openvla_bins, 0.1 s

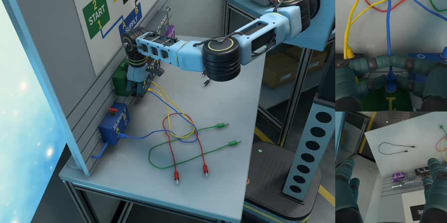R 321 -662 1005, 7 73 68, -53 61 -59, 112, tips 19 -66 131, 19 66 131, -19 66 131, -19 -66 131. L -98 -66 1096, 1 72 70, -31 66 -68, 0, tips 19 4 105, 19 -5 105, -19 -12 107, -19 11 107. Base. Camera 835, -7 -73 -68

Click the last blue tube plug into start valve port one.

128 128 128 128 128 128 255 128 128 128 128 128 128 128 128 128 128 128 128 131 129 127 128 128 128 0 128 128 128 128 128 128 128 128 128 128 128 128 128 128 128
